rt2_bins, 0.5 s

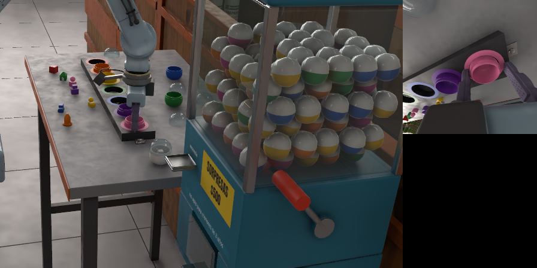R 507 13 37, -1 0 -100, -26 -97 0, 56. Base. Camera 111 -1404 703, 34 83 -43, 94 -34 8

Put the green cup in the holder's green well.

0 129 131 128 128 128 128 56 128 128 128
